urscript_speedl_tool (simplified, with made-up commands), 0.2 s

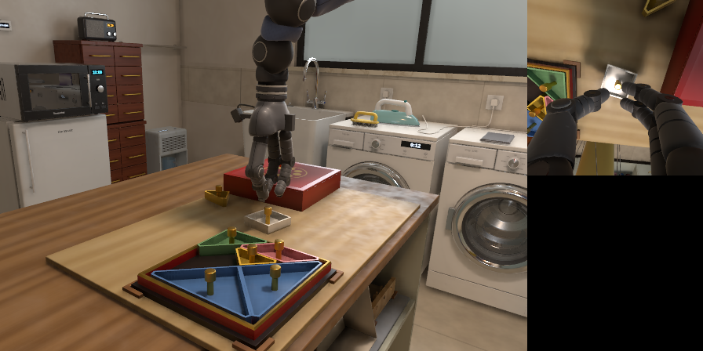R 17 254 788, 0 100 0, 49 0 87, 18, tips 0 -21 177, 15 19 178, -15 20 178. Camera 352, 1 28 96, 100 -3 0

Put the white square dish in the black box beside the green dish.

speedl(in_tool([0.002, 0.017, 0.006, 0.00, 0.00, -0.02]), a=5)
rq_move(224)
set_thumb([0.000, 0.000, 0.000])
set_index([0.000, 0.000, 0.000])
set_middle([0.000, 0.000, 0.000])
